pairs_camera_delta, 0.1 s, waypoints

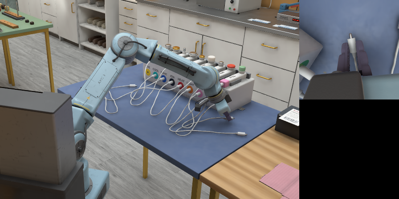R 311 64 1422, 51 77 39, 2 44 -90, 12. Camera 706, 2 -90 -44

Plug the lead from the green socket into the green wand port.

position x=-1 y=-54 z=-28 rotation rx=+0.0 ry=-4.4 rz=-2.2 grip=-12
